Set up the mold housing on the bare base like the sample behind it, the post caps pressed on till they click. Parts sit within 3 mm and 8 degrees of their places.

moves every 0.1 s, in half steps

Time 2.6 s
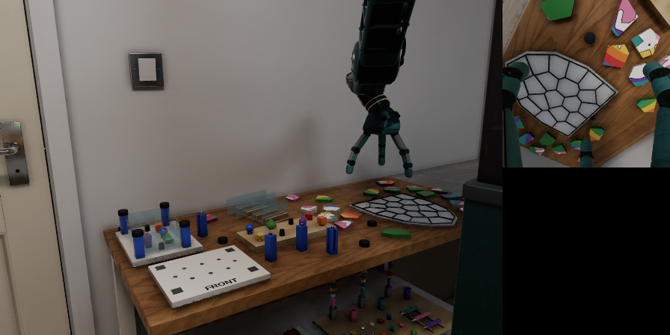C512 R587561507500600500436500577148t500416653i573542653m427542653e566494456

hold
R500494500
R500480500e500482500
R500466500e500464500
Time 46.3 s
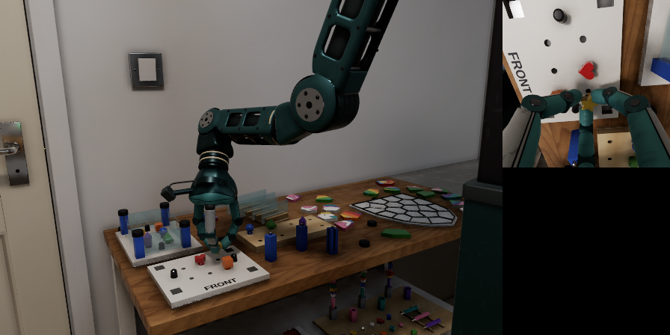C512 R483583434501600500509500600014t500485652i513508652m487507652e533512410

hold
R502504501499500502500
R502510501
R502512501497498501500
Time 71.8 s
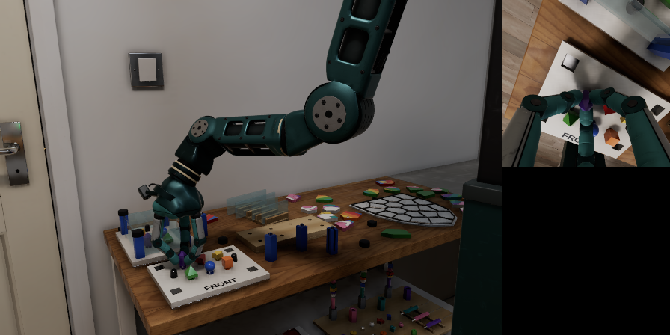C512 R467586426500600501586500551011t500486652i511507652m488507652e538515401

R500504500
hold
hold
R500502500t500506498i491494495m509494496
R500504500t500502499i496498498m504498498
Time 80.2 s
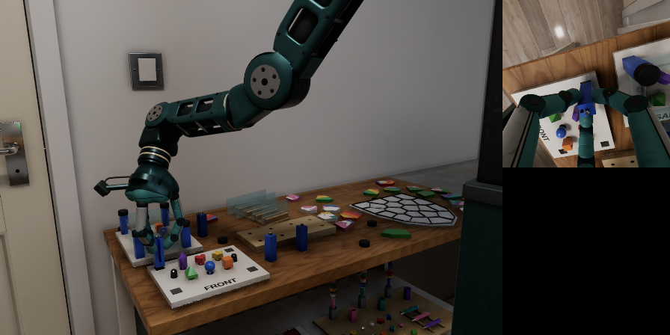C512 R454579427500600499526501597017t500483652i514508652m485509652e515502414

R500510500i491493495m509492495
R501512498i491493495m509492495
R498512499i491493495m509492495
R500510500i491493495m509492495
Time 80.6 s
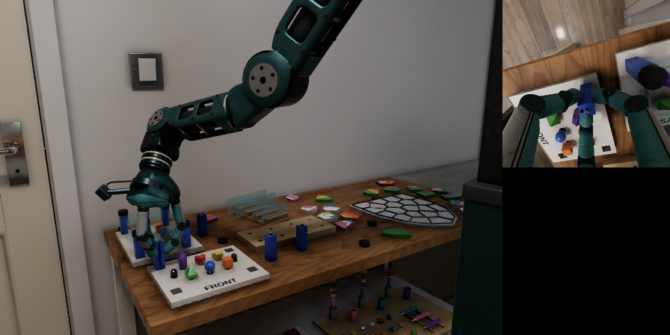C512 R455582427499600498526502596017t500483652i514508652m485509652e514502414

R500504500i491493495m509492495
Ri491493495m509492495
Ri491493495m509492495
Ri491494495m508492495
R500500500t500504498i496497498m504496498
R500502500t500499500i500500501m500500501
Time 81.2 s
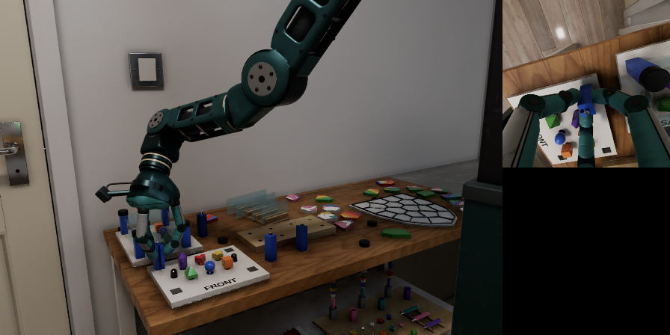C512 R454582427499600498526502596017t500483652i514508652m485509652e513501415

Ri501500500m499500500
R500502500t500499500i501501500m499501500
R500500500t500498500i502501499m498501499
Rt500497499i503502499m497502499
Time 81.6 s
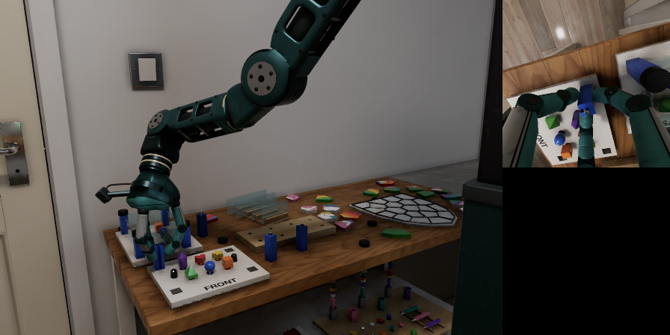C512 R454583427499600498526502596021t500481653i516509653m483510652e513501415

R500494500t500495500i505503500m496502500
R500488500
R500474500
R500456500
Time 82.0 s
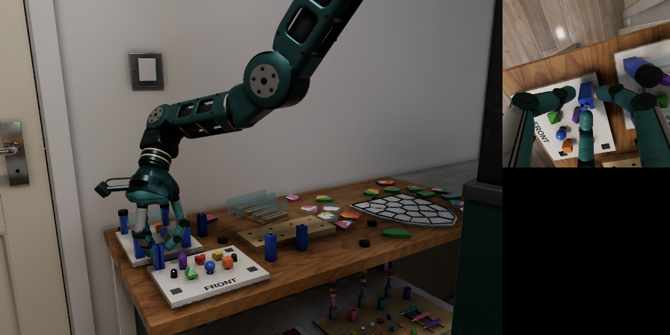C512 R454580427499600498526502596031t500476652i520512652m480512652e514502414

R504452508500506500500
R507460517501514498500
R512476538501532498500
R518490559501550498500
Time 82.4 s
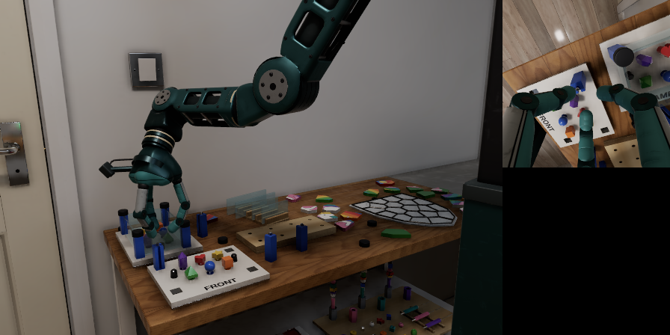C512 R456572432499600499541501591031t500476652i521512653m480512652e518504414

R524498578500566500500
R526500590500576500500
R527500592501582498500
R527500594503582499500
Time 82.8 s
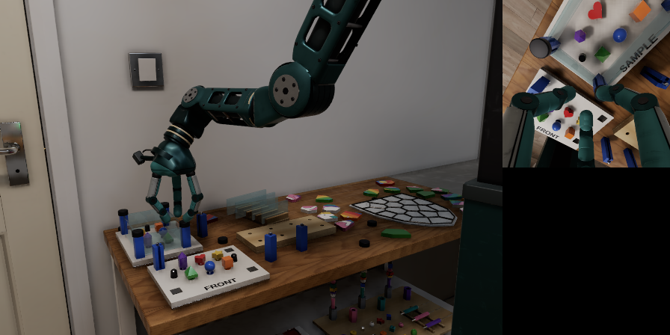C512 R461572450500600499582501557031t500476652i521512653m480512652e525506417

R527500594503582499500
R527500592503582499500
R525500587503576499500
R522502577502568501500
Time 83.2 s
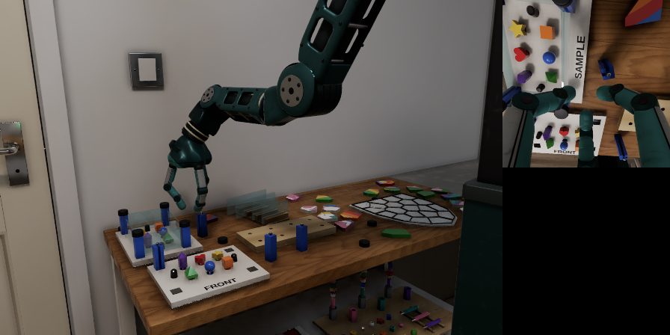C512 R466572469500600499600500504031t500476652i521512653m480512652e528507421

R517510561502552501500
R512520540503534499500
R506520519501516498500
R502510507500506500500
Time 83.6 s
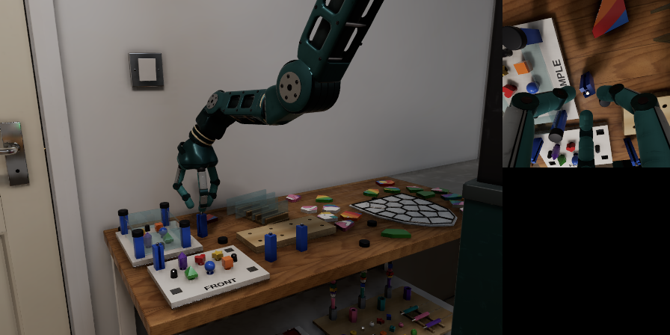C512 R469575476500600499598500482031t500476652i521512653m480512652e528505424

hold
R500500500502500501500
hold
hold
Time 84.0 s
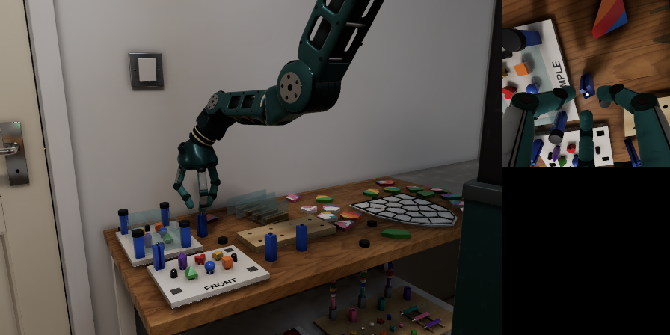C512 R469575476500600500598500482031t500476652i521512653m480512652e528505424

R501516498
R501544498
R500552500
R499536502
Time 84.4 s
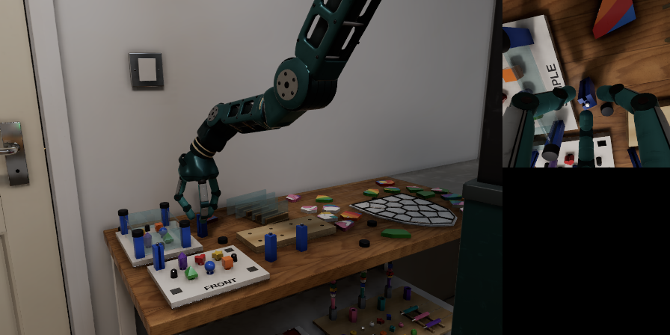C512 R469583476500600500598500482031t500476652i521512653m480512652e527504425

R499516502
hold
hold
Rt500501500i499500500
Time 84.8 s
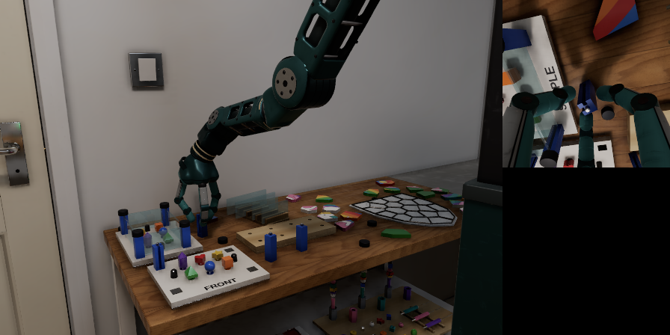C512 R469584476500600500598500482031t500476652i521512653m480512652e526504426

Rt500505500i496497500m504498500
hold
Rt500505500i495497500m504498500
Rt500505500i495497500m504498500
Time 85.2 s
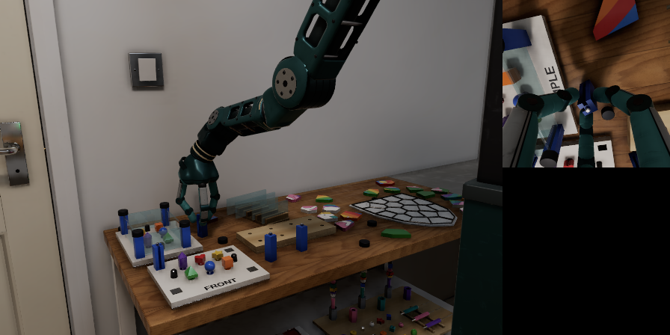C512 R469584476500600500598500482021t500481653i516509653m483510652e526504426

Rt500505500i495497500m504498500
Rt500501499i498499499m501499499
Rt500504498i494497497m506497497
R500502500t500507496i490494494m510494495
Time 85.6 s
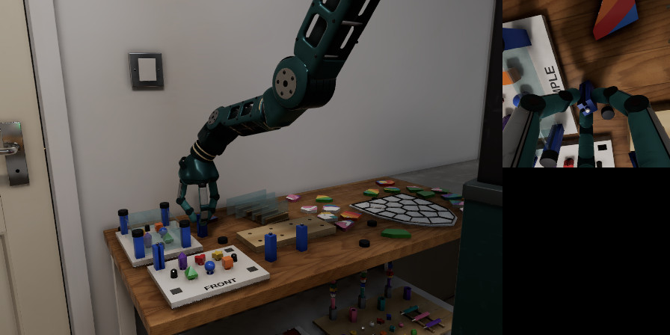C512 R469584476500600500598500482018t500483653i515508653m484509652e526504426

Rt500509496i489494494m511494494
hold
R500498500
R500494500
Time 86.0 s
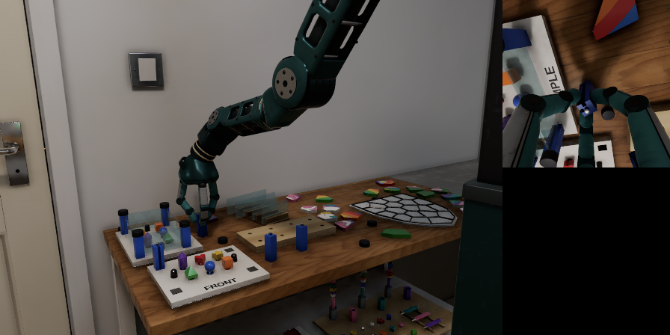C512 R469584476500600500598500482017t500483652i514508652m485509652e526504426

R500490500
R500486500
R501480496500494500500
R505472491500486500500
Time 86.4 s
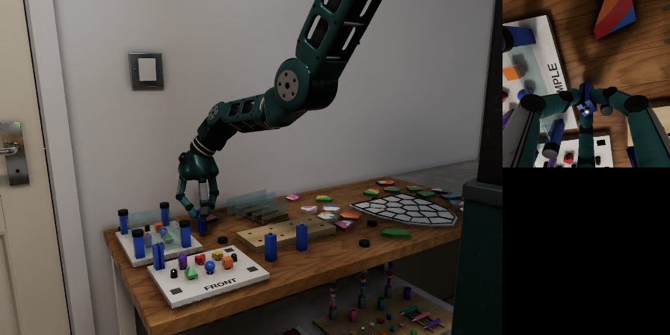C512 R469580476500600500599500485017t500483652i514508652m485509652e527504425

R514472479500470500500
R523478465500454500500
R534488450500440500500
R540494440501428498500
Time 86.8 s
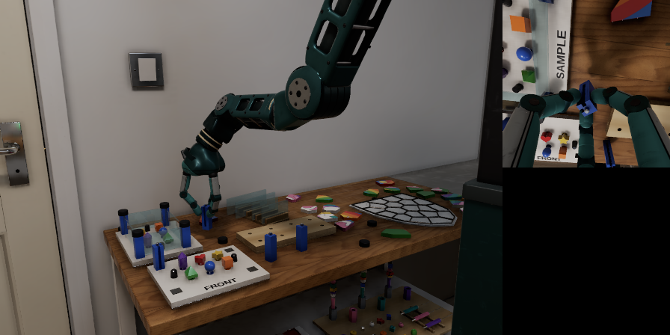C512 R474577468500600501598500519017t500483652i514508652m485509652e532508421

R545498431499420497500
R546500427498414499500
R548502430498416499500
R544502433498420499500
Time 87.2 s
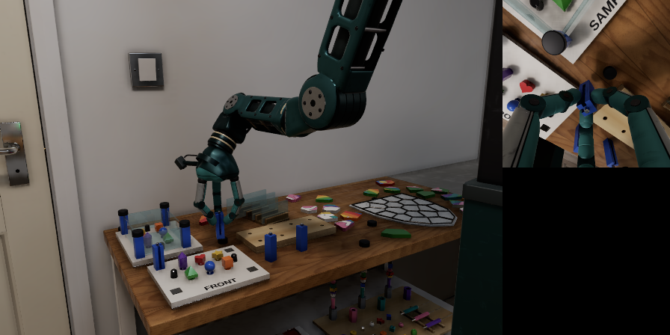C512 R484576453499600501571500571017t500483652i514508652m485509652e537511415

R536506445499438497500
R526512462499458497500
R514514477498478499500
R505508491498492499500
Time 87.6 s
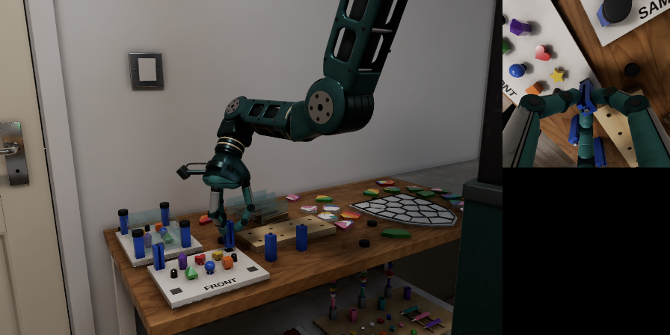C512 R488578447499600501550500587017t500483652i514508652m485509652e539513411

hold
hold
hold
R499502502498502499500
R499506502496504501500
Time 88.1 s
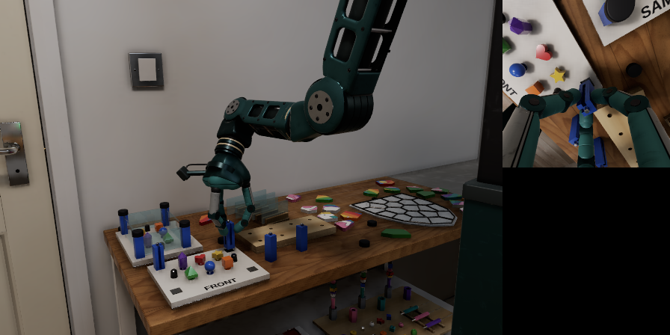C512 R488579446500600500549500587017t500483652i514508652m485509652e539513412

R499510504
R499512502500502500500m510493495
R499512502m510493495
R501512498m510493495
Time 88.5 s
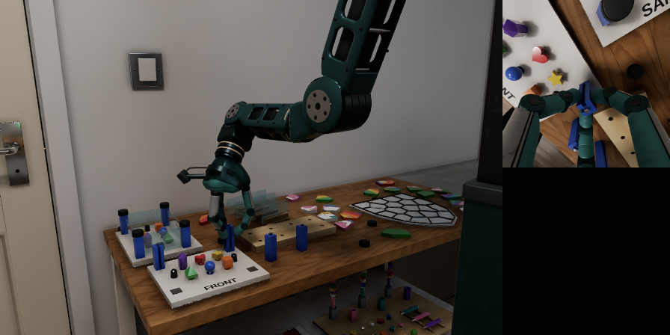C512 R488581447500600499551501586017t500483652i514508652m485509652e539513412

R500510500m510493495
Rm510493494
Ri491495495m510493494
Rm510493494
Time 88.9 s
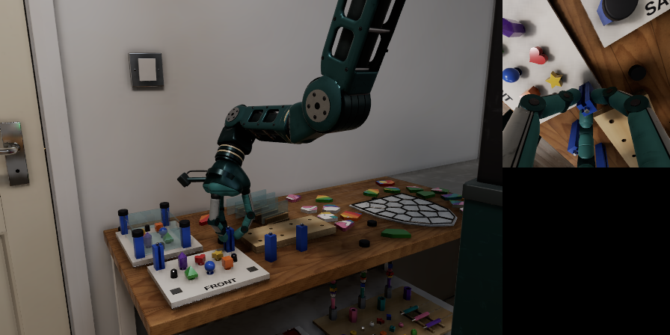C512 R488582447500600499551501586017t500483652i514508652m485509652e539512413

Rm510493495
Rt500505498i494497497m506495497
R501502498t500501499i499499499m502499499
R500504500t500499500i501500500m499500500
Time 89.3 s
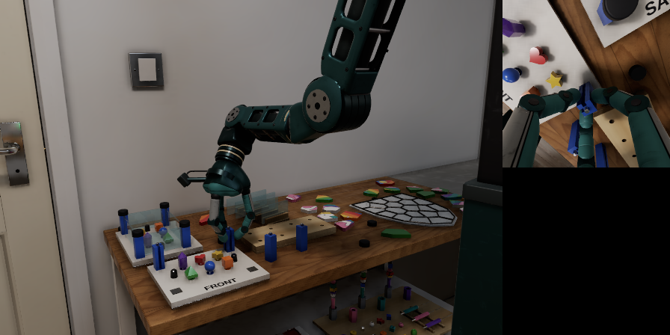C512 R488583447500600499551501586019t500482652i515508652m484509652e539512412

Rt500499500i501501500m499501500
Rt500498500i502501500m498501500
R500500500t500498500i502501500m498501500
R500496500t500495500i505503500m496502500
R500490500
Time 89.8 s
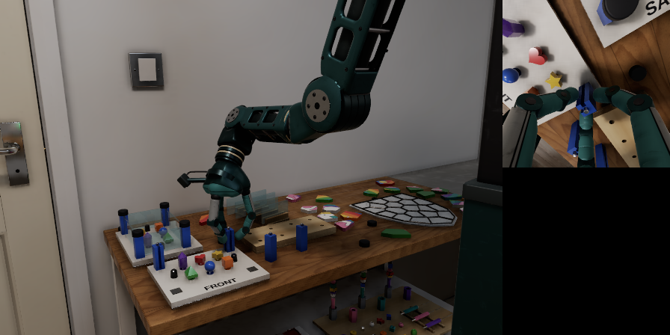C512 R488583447500600499551501586025t500479652i517510652m481511652e538512413

R500480500m498501500
R501464498
R505454498500502500500t500499500i501501500
R518462496500506500500
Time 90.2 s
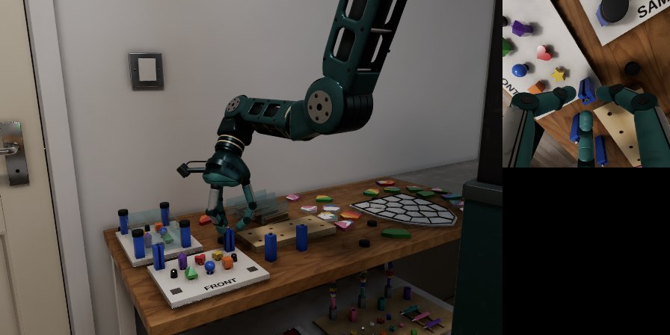C512 R489576447500600499551501586031t500476652i520512652m479512652e539513411

R536480493500512500500
R556492490500518500500
R570498486501524498500
R577500485501528498500
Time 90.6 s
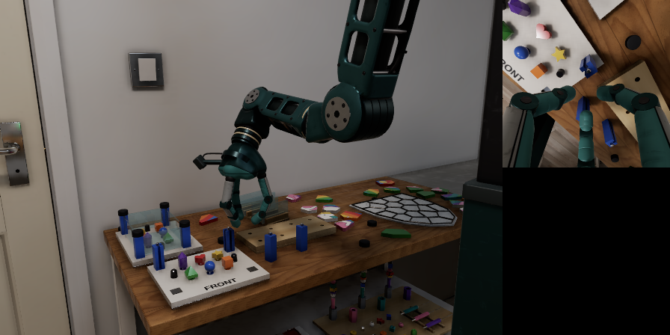C512 R497573445499600499559501581032t500476652i521512652m479512652e547516405

R572504487503526499500
R555508489503518499500
R536512493501512498500
R516508497
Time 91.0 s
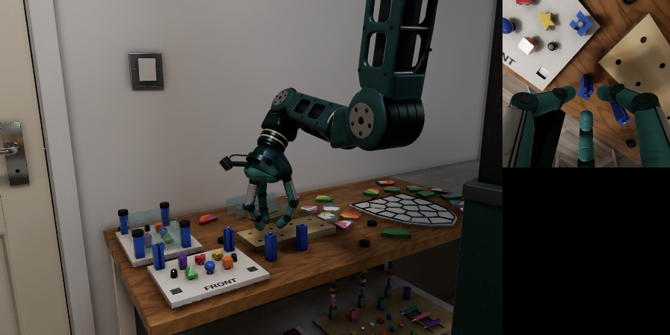C512 R511575442500600500572500570032t500476652i521512652m479512652e554517396

hold
hold
R500528500
R500552500
